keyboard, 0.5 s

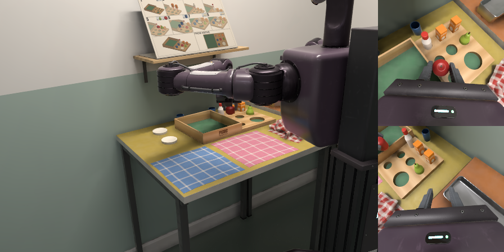R 425 422 1571, -63 76 12, 19 -1 98, 41. L 167 445 1392, 12 77 63, 98 0 -19, 42. Base. Camera 539, -2 35 94, 100 6 0

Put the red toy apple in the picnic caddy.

R> d1 L> d42 f17 w56 x2
